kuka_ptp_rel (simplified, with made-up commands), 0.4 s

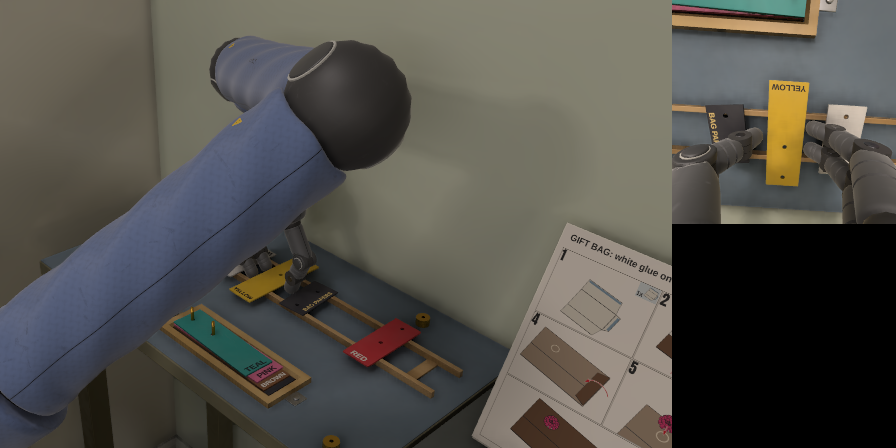R joints 130 16 -109 111 -70 33 79, 638 48 26, 0 -1 -100, -27 96 -1, 55, tips 0 -39 176, 15 38 178, -15 38 178. Torso joints 386. Base. Camera 90 -1007 775, 46 74 -48, 86 -51 4

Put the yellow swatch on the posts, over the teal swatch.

GRIP(40.0)
SET_thumb({thumb_x 0.0, thumb_y 3.4, thumb_z 0.0})
SET_index({index_x 0.0, index_y -4.5, index_z 0.0})
SET_middle({middle_x 0.0, middle_y -6.2, middle_z 0.0})
